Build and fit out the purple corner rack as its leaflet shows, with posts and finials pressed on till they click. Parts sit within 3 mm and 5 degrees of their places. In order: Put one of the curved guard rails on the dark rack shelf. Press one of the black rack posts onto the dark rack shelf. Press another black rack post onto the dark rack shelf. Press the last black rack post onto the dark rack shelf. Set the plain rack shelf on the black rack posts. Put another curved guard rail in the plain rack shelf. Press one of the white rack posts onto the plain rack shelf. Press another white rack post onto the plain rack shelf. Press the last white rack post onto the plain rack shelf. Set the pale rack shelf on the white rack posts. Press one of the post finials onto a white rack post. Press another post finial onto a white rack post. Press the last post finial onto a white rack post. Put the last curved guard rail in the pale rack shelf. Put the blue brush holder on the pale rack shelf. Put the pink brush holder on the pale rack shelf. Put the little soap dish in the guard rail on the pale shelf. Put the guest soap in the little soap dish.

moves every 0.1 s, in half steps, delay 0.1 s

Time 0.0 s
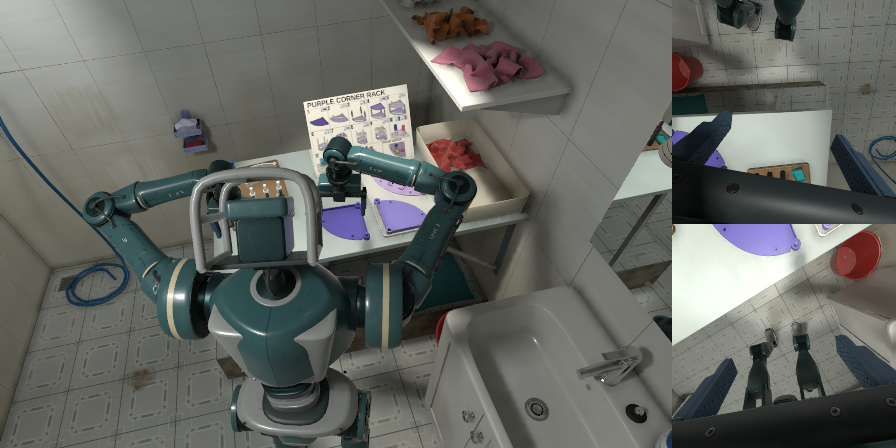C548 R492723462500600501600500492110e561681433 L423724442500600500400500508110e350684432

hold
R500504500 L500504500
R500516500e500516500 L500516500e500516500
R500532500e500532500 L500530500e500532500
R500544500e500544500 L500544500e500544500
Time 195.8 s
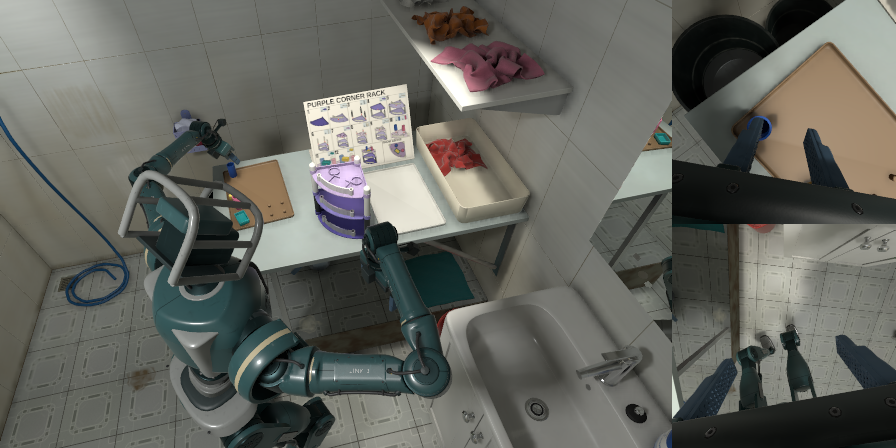C548 R515740405500600500552500414110e533703334 L380773588525591534581500441046e342718498

L477512517
L492500506
L500500500501500502500
hold
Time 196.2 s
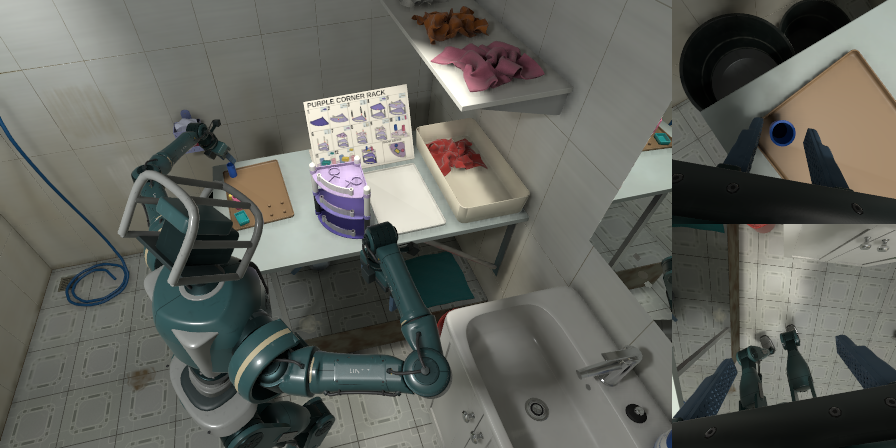C548 R515740405500600501552500414110e533703334 L377775590524591535583500444046e343718499

hold
L502520499
L503538500500500503500
L503544500
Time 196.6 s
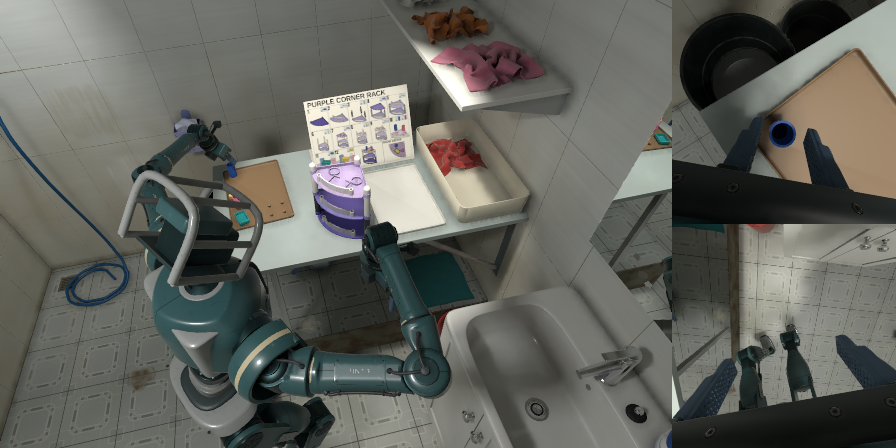C548 R515740405500600500552500414110e533703334 L377779590523591535583501444046e344718499

L501538502501500502500
L497524500
L499512498500500500460
L500506500500500500460
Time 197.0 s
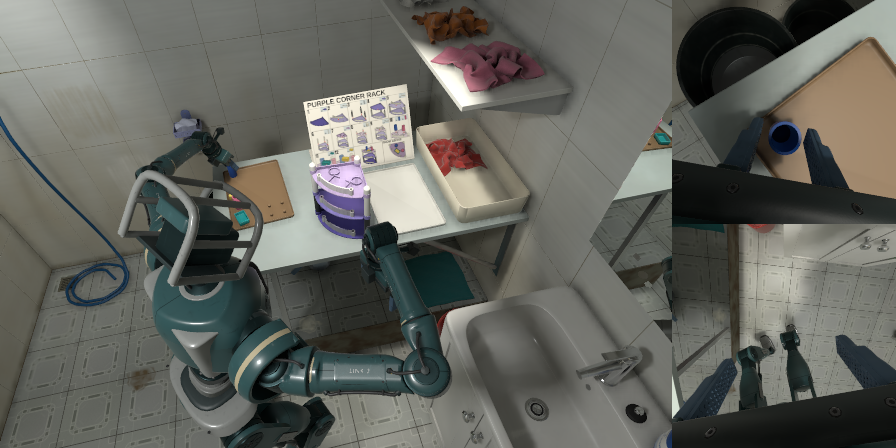C548 R515740405500600500552500414110e533703334 L377784590522591536583501444046e344719500

L500502500500500500460
L500500500500500500463
hold
hold
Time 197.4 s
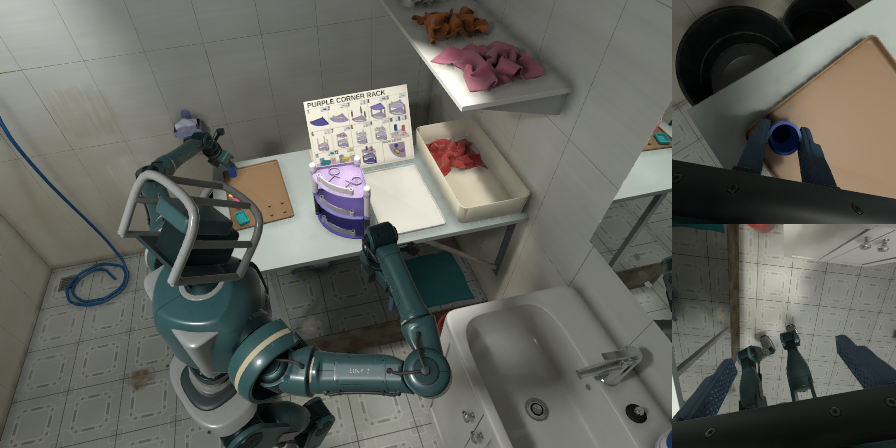C548 R515740405500600500552500414110e533703334 L377785590522591535583501444030e344719500

L500496500
L503476498
L510454493
L535440479500502500500
L561434465499504498500
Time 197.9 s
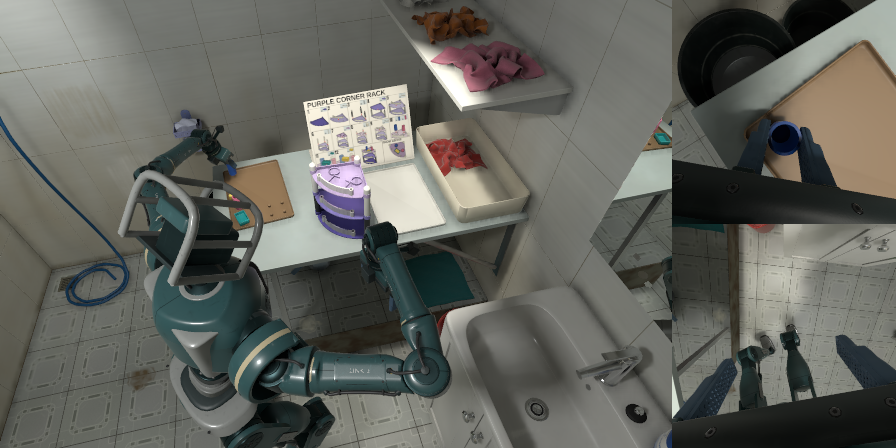C548 R515740405500600500552500414110e533703334 L379778589522591536583502444030e342718498

L582432452497506500500
L594432446498508501500
L600434444500508500500
L600434444499508498500
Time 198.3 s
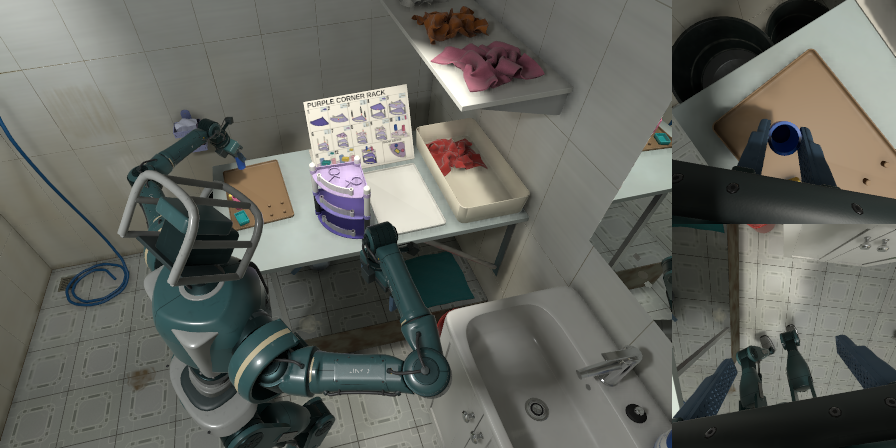C548 R515740405500600500552500414110e533703334 L397763579524591535580502441030e341716498

L599434442497508500500
L597434443498508501500e533474515
L599434442500508500500e539472519
L599430442499506498500
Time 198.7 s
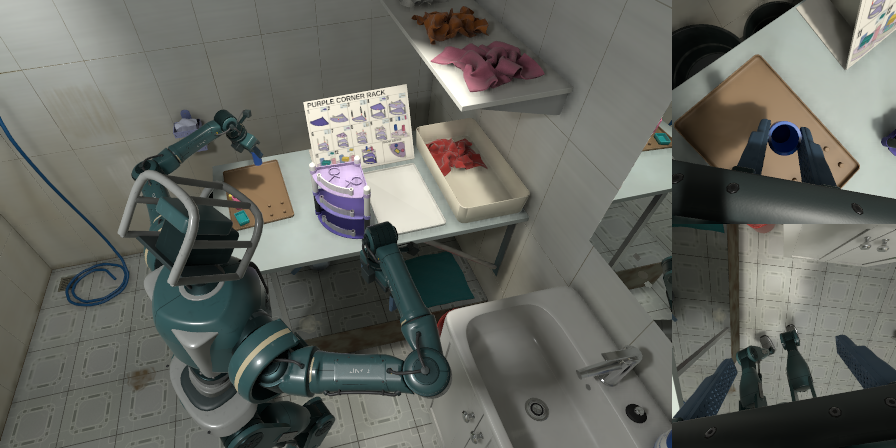C548 R515740405500600500552500414110e533703334 L418749566526591533577501436030e348712501

L597434443499506498500
L600434444500508500500
L597434443500508500500
L599432442499508498500
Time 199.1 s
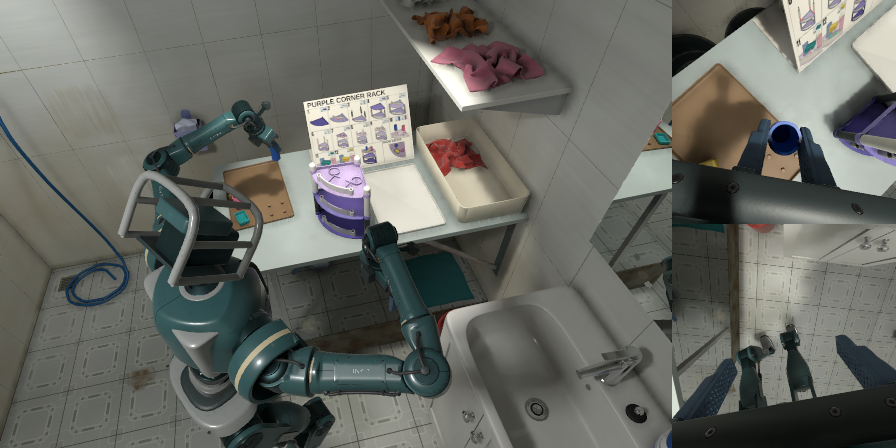C548 R515740405500600500552500414110e533703334 L439735554528591532574501433030e361705506

L597436443499508498500e576454509
L600440444500508500500
L605458440500508500500
L608482438500508500500
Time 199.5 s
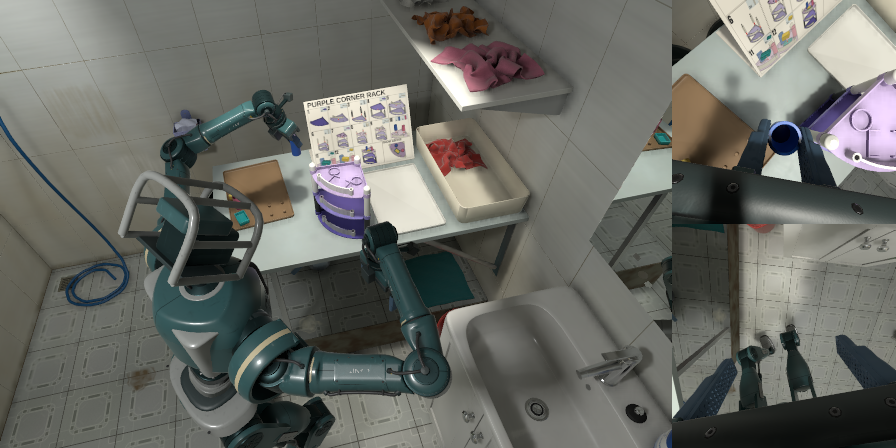C548 R515740405500600500552500414110e533703334 L457723544530591530571500429030e373698507

L603512441500506500500
L589532449500506497500
L563540464
L538536477500504500500
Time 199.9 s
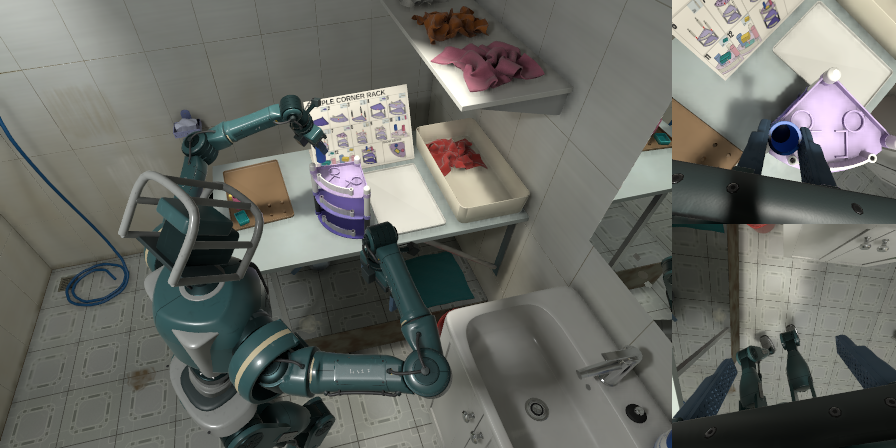C548 R515740405500600500552500414110e533703334 L479724531531591528567500426030e390695506

L519524489
L509514496
hold
hold
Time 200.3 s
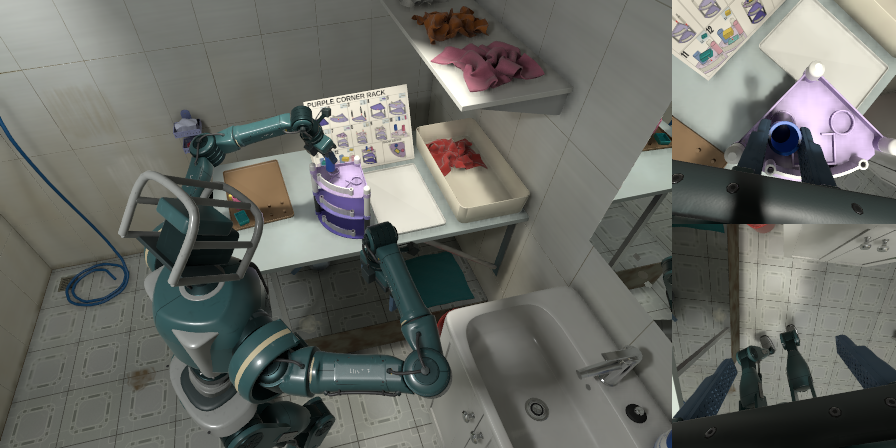C548 R515740405500600500552500414110e533703334 L484730528532591528566500425030e394697506

hold
L509504506
L516510511502500499500
L513514508
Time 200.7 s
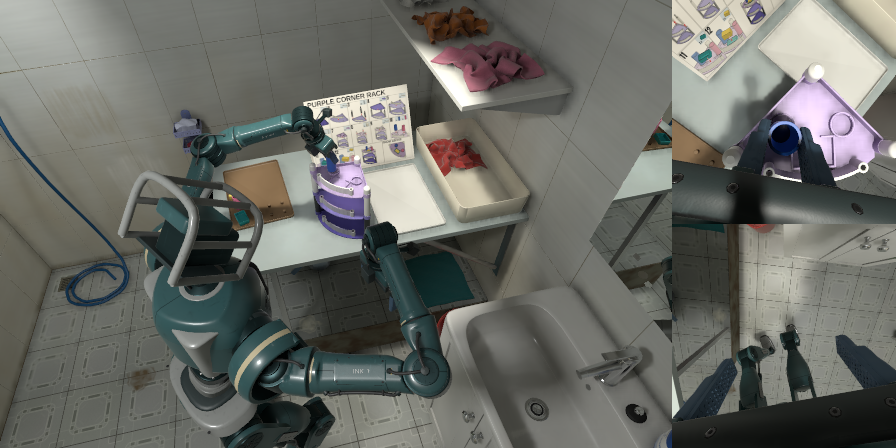C548 R515740405500600500552500414110e533703334 L486730529532591528566500425030e395697506

L505510504
L500508500
L500510500
L500512500
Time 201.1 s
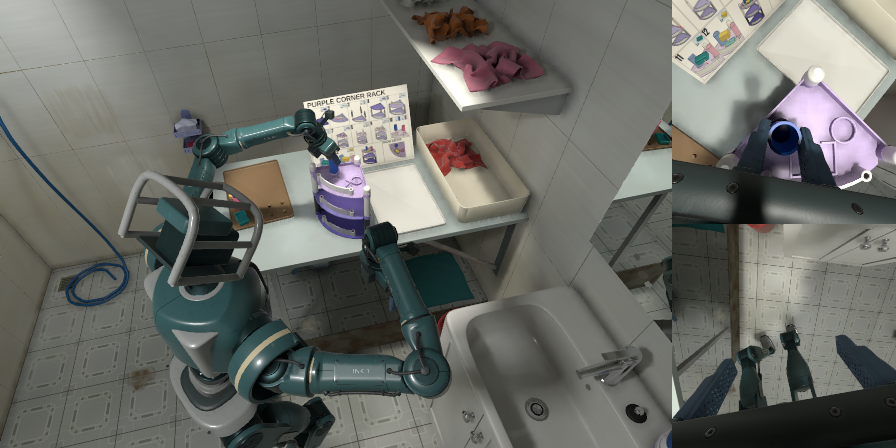C548 R515740405500600500552500414110e533703334 L487733529532590529566500425030e396698506

L500514500
L500510500
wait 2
L500502500
L500502500498500501512
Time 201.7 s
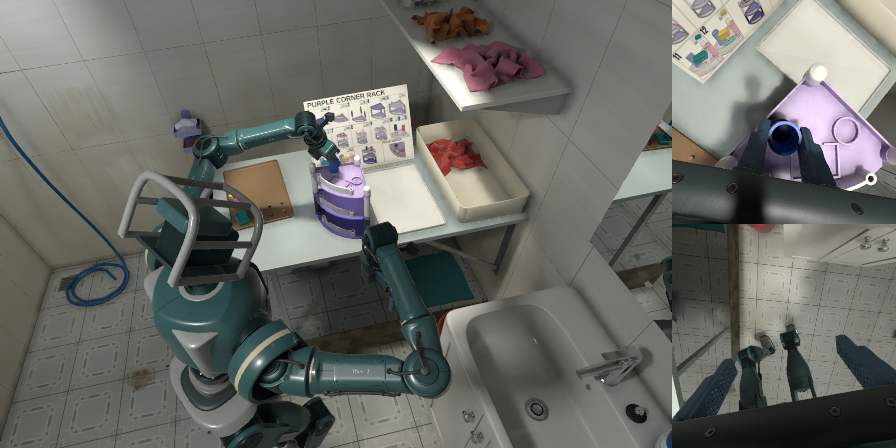C548 R515740405500600500552500414110e533703334 L487734529532590529566500425030e396699506

L500500500
L500500500
hold
L500494500
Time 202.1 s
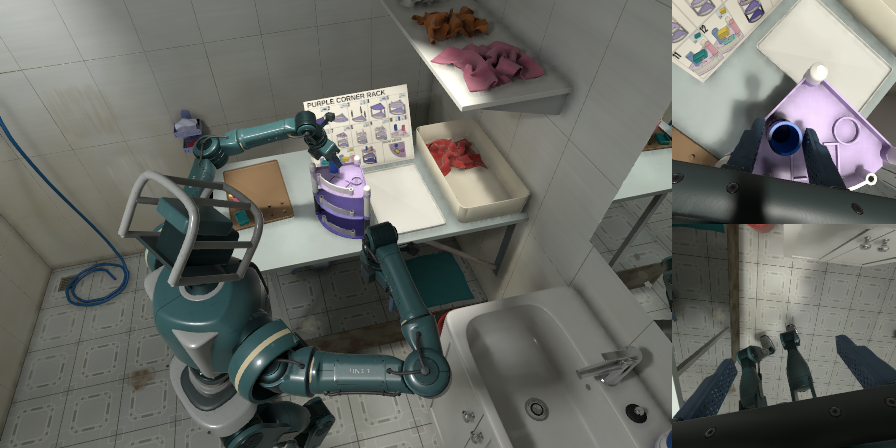C548 R515740405500600500552500414110e533703334 L487734529532591528566500425042e396699506

L497462500e501478494
L490432500e498466491
L456444505
L421480511500500503504
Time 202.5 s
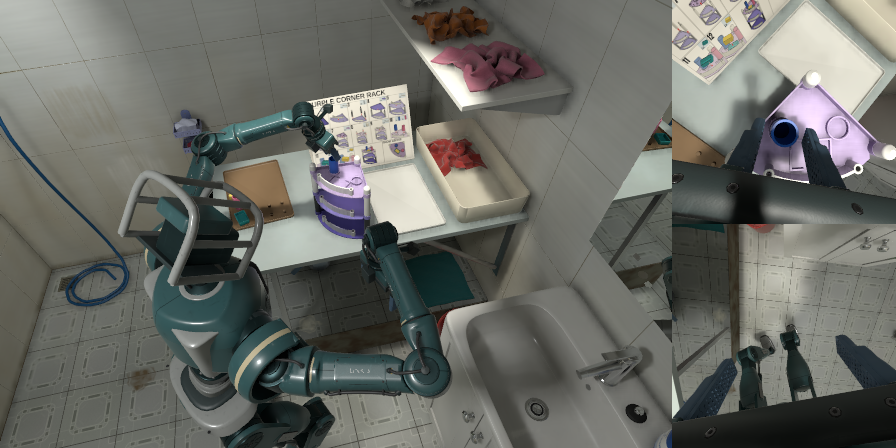C548 R515740405500600501552500414110e533703334 L483724529532590528566500425042e393695505

L391510518
L380526516497500502500
L377540516
L377548516497500502500
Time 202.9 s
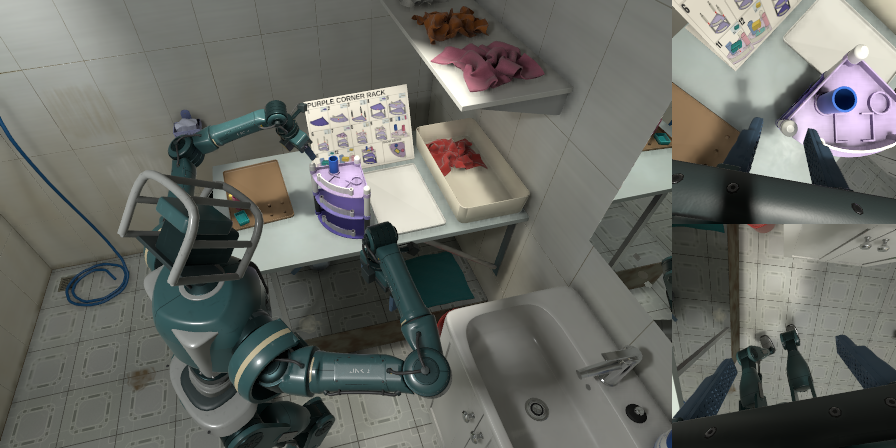C548 R515740405500600501552500414110e533703334 L459729533531591527566500425046e371701507

L385560515497500502500
L392570515497500502500
L395578516498500504500
L396578514498500504500
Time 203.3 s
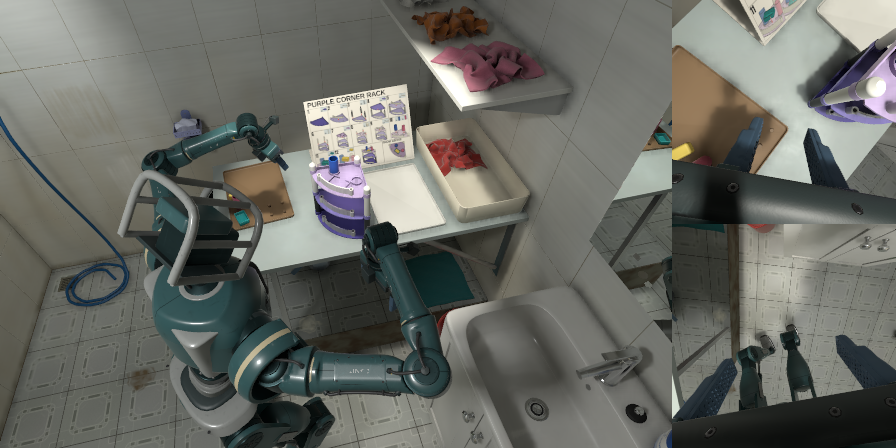C548 R515740405500600501552500414110e533703334 L435743536529592526566500425046e349711502

L398576513497500502500
L396576514497500502500
L396576514497500502500
L396576514e437528442
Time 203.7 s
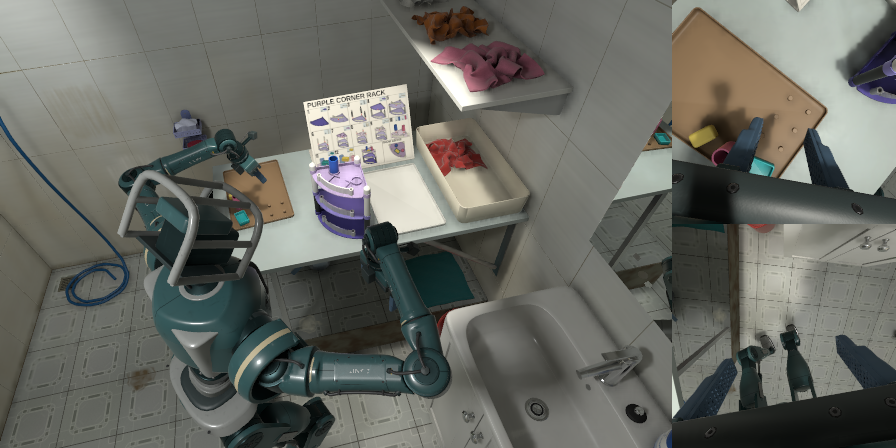C548 R515740405500600501552500414110e533703334 L413759539528593524566500424046e332718491

L401572514498498501500e447528445
L412564512500498503500
L430552509500500503500
L450536507498500501500
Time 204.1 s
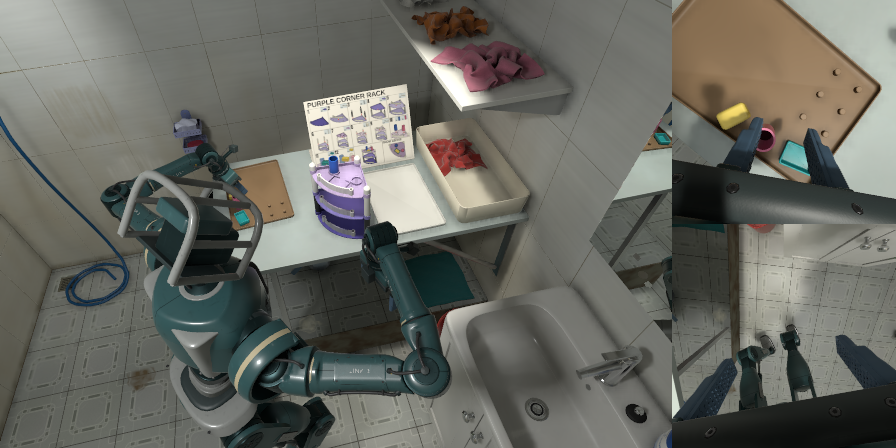C548 R515740405500600501552500414110e533703334 L394773542526594523566500425046e322723481

L472518503
hold
L500502500
hold
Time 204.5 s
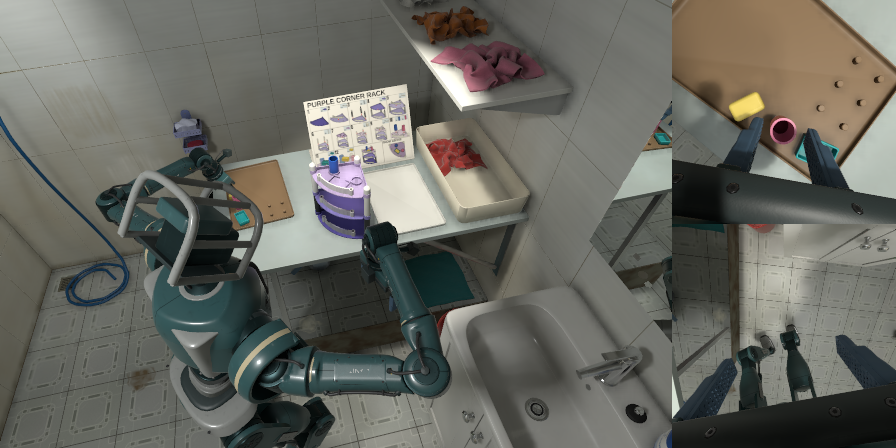C548 R515740405500600500552500414110e533703334 L391775542526594523566500425046e321723479

hold
L502506499501500502500
L503512500
L503524500
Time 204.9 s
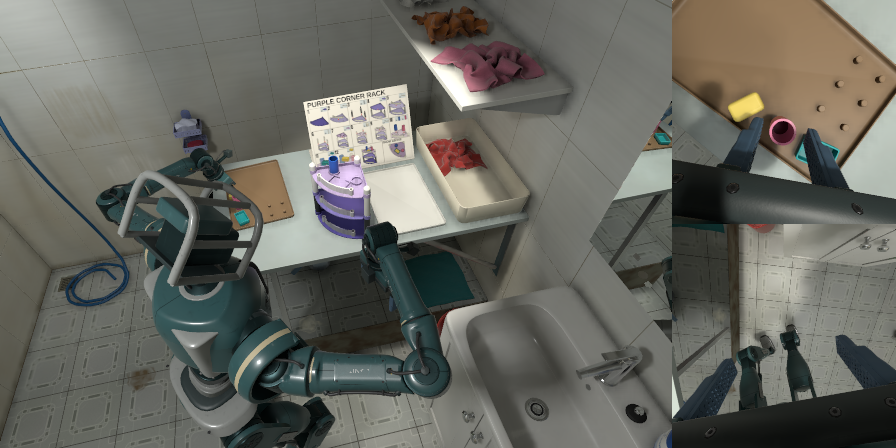C548 R515740405500600500552500414110e533703334 L391777542526594523566501425046e321723479

L500532500
L500532500
L500528500
L500520500
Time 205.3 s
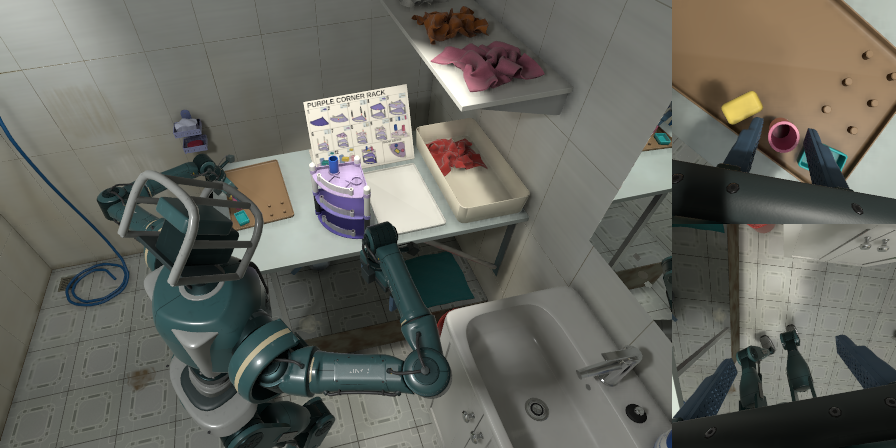C548 R515740405500600500552500414110e533703334 L391783542526594523566501425046e322722480

L500512500500500500460
L500504500500500500460
L500500500502500499460
L500500500502500499464
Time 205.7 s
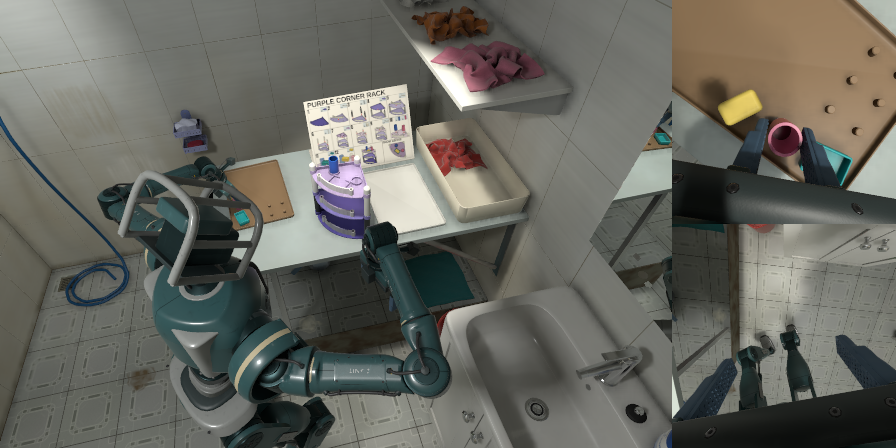C548 R515740405500600500552500414110e533703334 L391785542526594523566501425031e322722480

L500500500500500500500
hold
L500496500
L503476500
L510454497e500504500
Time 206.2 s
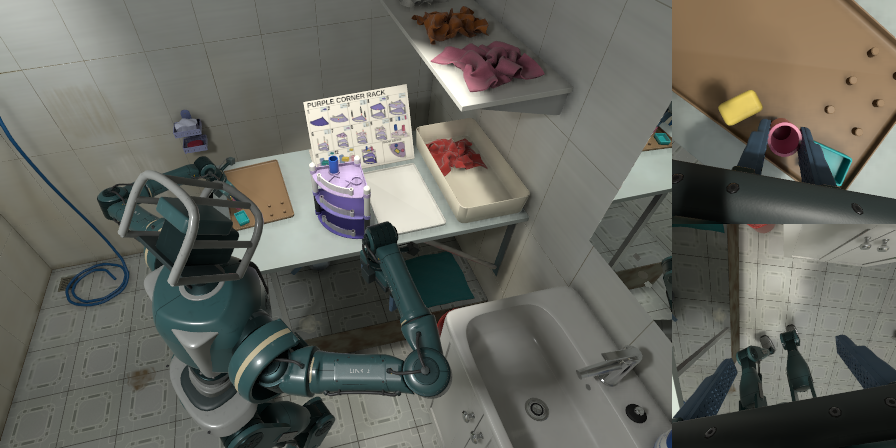C548 R515740405500600500552500414110e533703334 L391783542526594523566501425030e321722480

L536434491e509502513
L561422485e524496529
L583416478
L594416476
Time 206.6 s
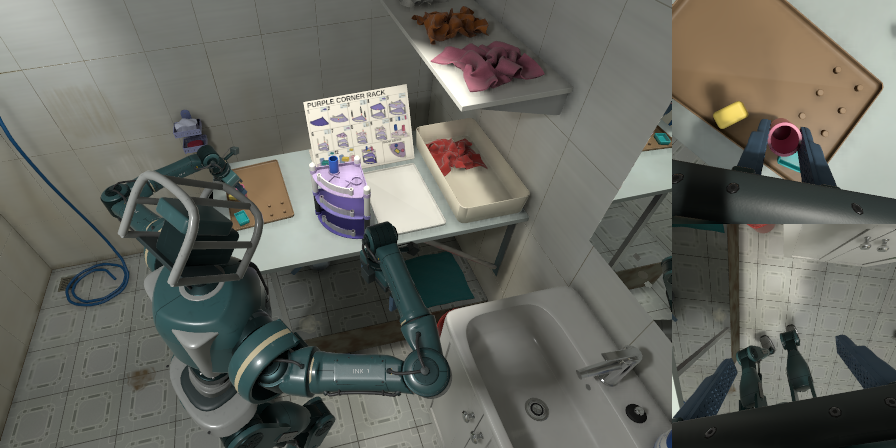C548 R515740405500600500552500414110e533703334 L403767539526594524566501425030e326721485

L600416474
L599416476
L599416476498502501500
L598416475
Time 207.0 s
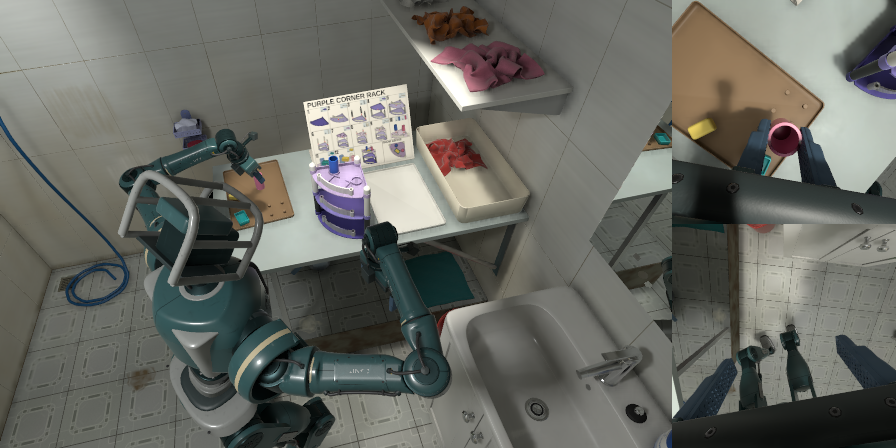C548 R515740405500600500552500414110e533703334 L424749534526594523566501425030e341715497

L598414475e589450544
L598416475e592442534
L598416475
L598418475
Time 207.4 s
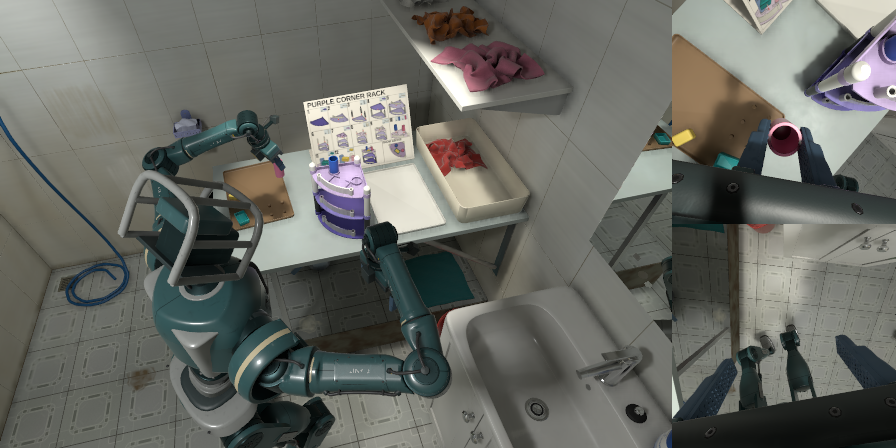C548 R515740405500600500552500414110e533703334 L445731529525594523566501425030e361703505

L604424476
L610434474
L616450472
L622466470
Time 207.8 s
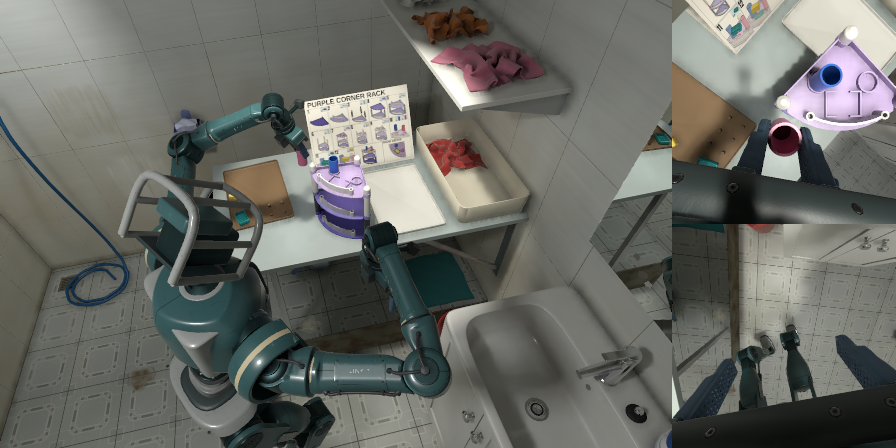C548 R515740405501600500552500414110e533703334 L468717523525594523566500425030e385692505

L622494470
L623520471
L608548475
L587566480
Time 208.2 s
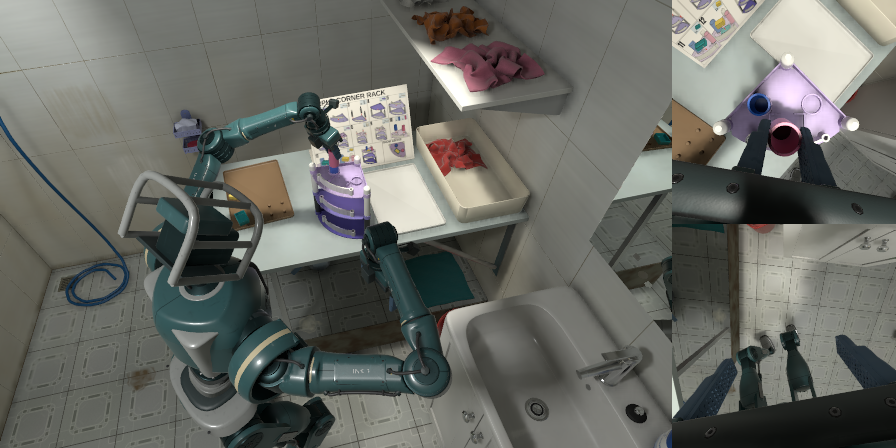C548 R515740405500600500552500414110e533703334 L494720516525594523566501425030e408690500

L559558489
L540542493499500498500
L522524496
L509514498
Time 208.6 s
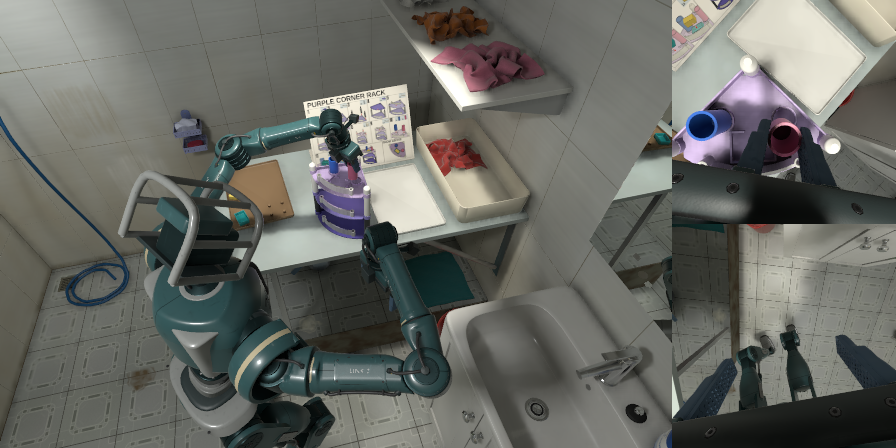C548 R515740405500600500552500414110e533703334 L503729514526594522566500425030e416694498

hold
hold
L501500502
hold
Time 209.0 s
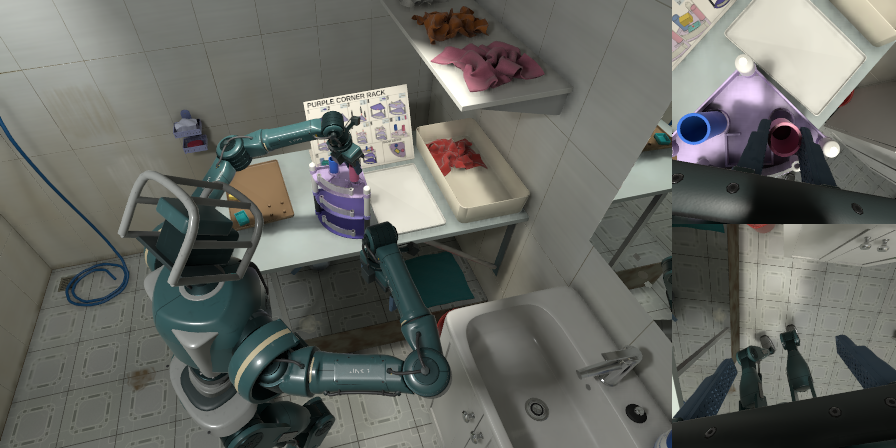C548 R515740405500600500552500414110e533703334 L504730514526594522566500425030e416695498

L500500500
L500500500
L505504506
L511508512503500500500
L510512510
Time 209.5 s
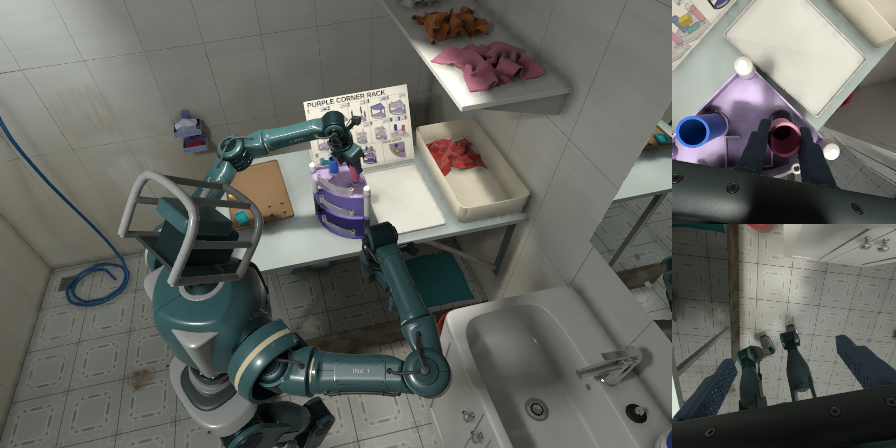C548 R515740405500600500552500414110e533703334 L505731515526594523566500425030e417695498

L504510502
L500508500
L500510500
L500512500
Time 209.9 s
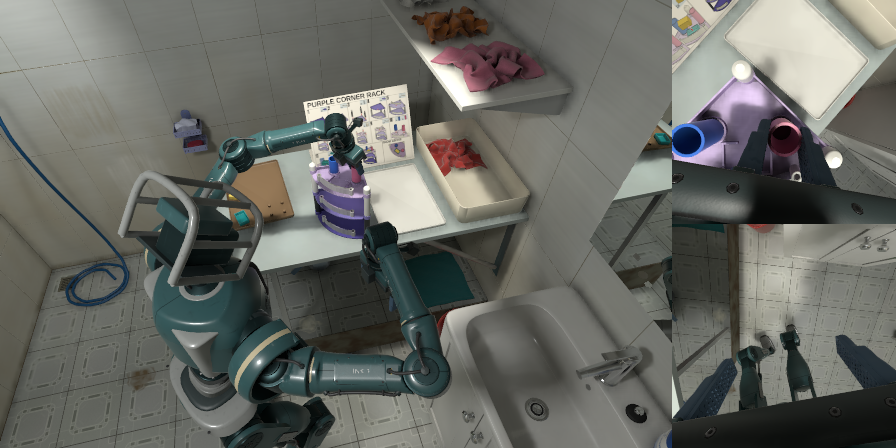C548 R515740405500600500552500414110e533703334 L505733516526594523566501425030e418696498

L500514500e498498501
hold
L500502500
hold
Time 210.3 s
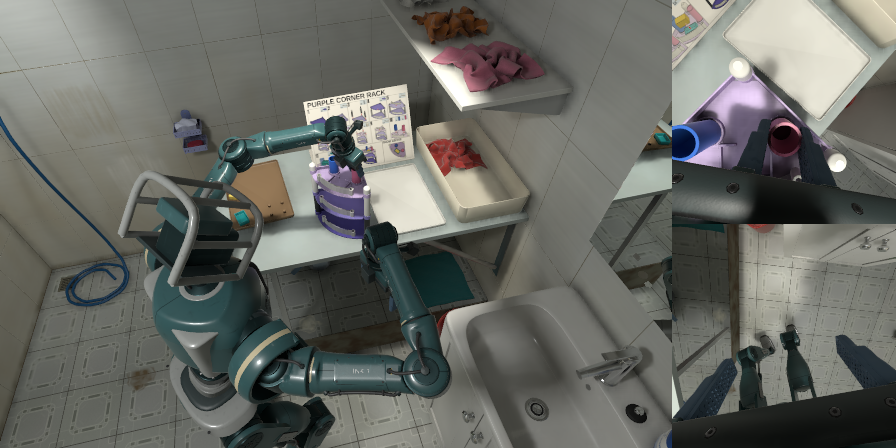C548 R515740405500600500552500414110e533703334 L505735516526594524566501425030e417696498

hold
L500502500500500500512
hold
hold
hold
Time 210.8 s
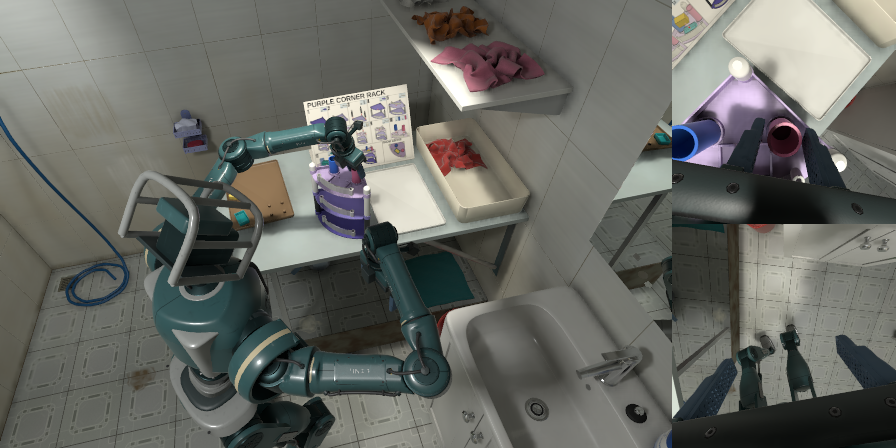C548 R515740405500600500552500414110e533703334 L505735516526594524566501425042e417696498

L498480501
L497446500
L474434499500502500500
L437454502500504500500
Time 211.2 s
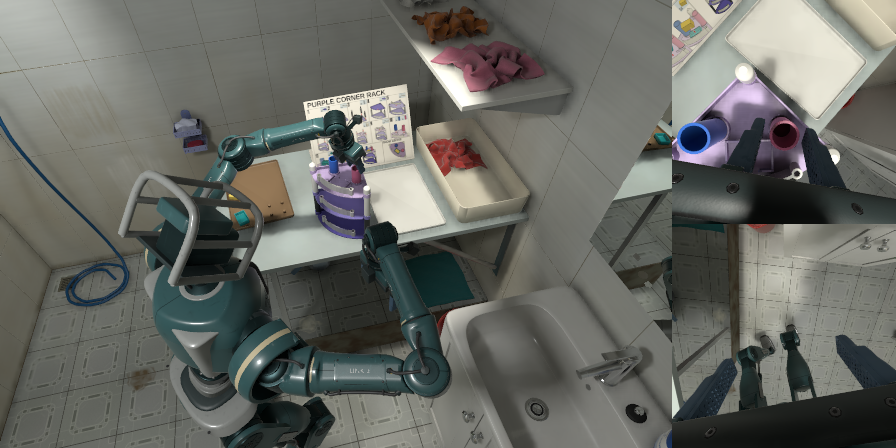C548 R515740405500600500552500414110e533703334 L503726516526594523565501424042e416692497

L401482511500506500531
L378502513498506501500
L370518512498506501500
L368530510498506501500
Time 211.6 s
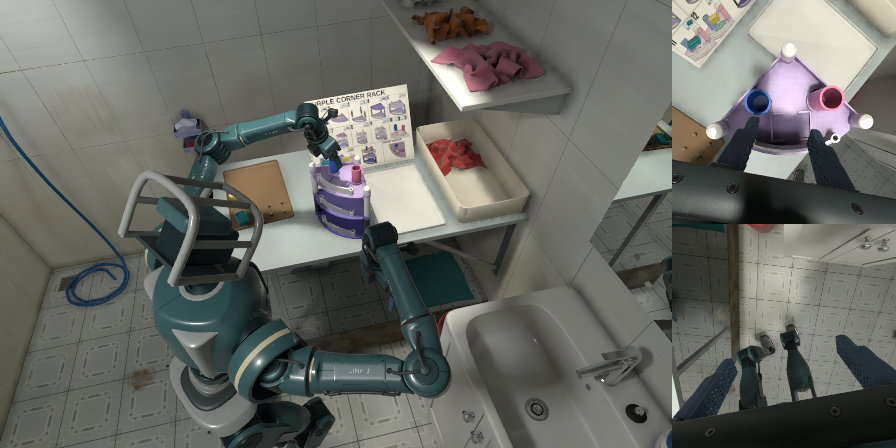C548 R515740405500600501552500414110e533703334 L480725518527594522562501422063e392694505

L373544509498506501500
L380562509498506501500
L388576510498506501500
L393584510498506501500
